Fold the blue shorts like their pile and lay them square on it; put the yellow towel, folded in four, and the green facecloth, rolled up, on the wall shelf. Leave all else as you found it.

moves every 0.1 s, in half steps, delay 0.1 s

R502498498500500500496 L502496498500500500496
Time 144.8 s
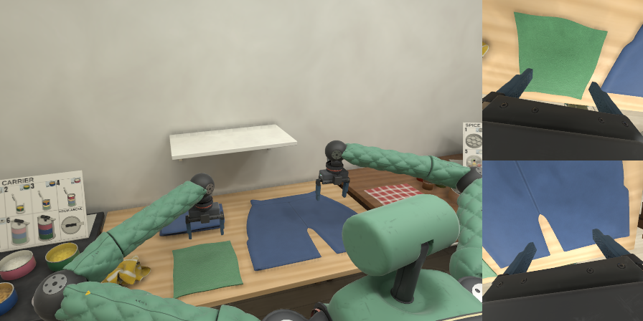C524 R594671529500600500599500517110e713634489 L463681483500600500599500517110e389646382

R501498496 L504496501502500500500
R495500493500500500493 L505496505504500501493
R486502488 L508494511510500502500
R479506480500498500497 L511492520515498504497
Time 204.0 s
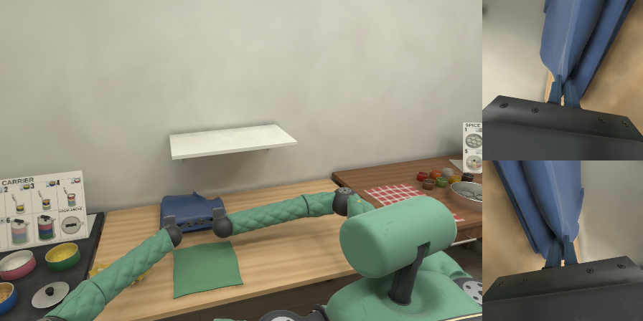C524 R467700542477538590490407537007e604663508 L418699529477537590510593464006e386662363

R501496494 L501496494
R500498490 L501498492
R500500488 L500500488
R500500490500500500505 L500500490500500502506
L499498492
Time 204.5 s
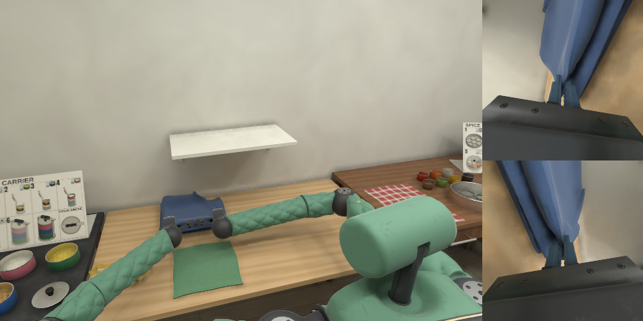C524 R466700541477538590490407537007e603663508 L417700528477537590510593464006e386662361

R503498496500500500505 L501496496500500500509
R503496496 L503494496
R503494496500500502508 L502494498500500500508
L502494498
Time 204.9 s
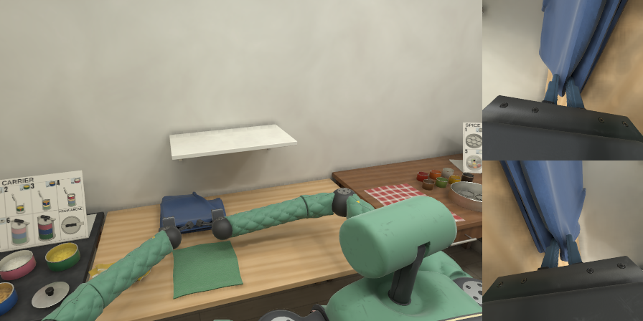C524 R466700540477538590490407537016e603663508 L417700527477537590509593464015e386663360

L503494496
R503494494 L503492494
R504494490 L504492490
R507492483 L507492483
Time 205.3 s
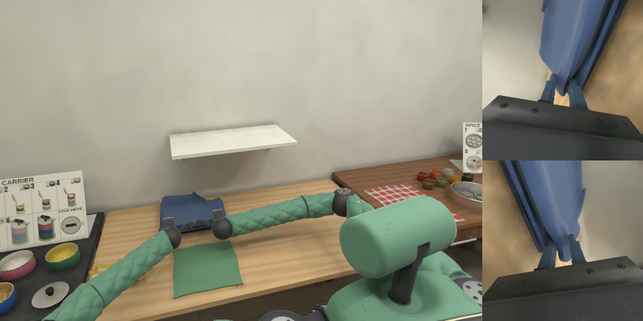C524 R466700539477538590491407537024e603663508 L417699527477537590509593464023e386663360

R508494477 L508492477498500500500
R508492473 L508492473
R509492471 L509492471500500500503
R509492471 L509494471500500500500
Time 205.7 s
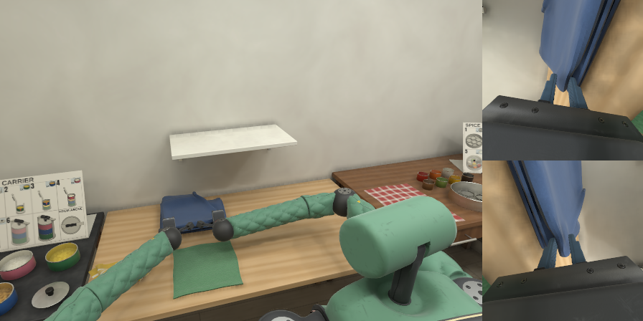C524 R467699536477538590491407537024e604663508 L418698523477538590509593463023e386663356

R507492469498500500500 L509492471498500500500
R508492473 L508490473
R508490475498500498506 L508488473498500500504
R508484475496500497500 L508484475496500499500
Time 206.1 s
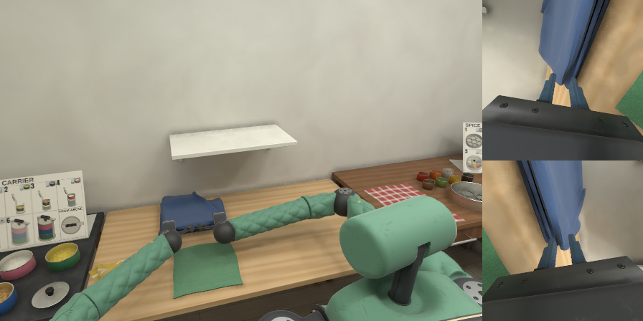C524 R469698530477539589491408538024e604663508 L420698517477539589510592463026e386663351

R508476477492500499510 L505478479492500499503
R507468479484500497500 L505468481486500496500
R507460479481500495504e494486499 L507460479481500495504e499496504
R506452477477500494500e492482497 L508452477475500494500e502492511
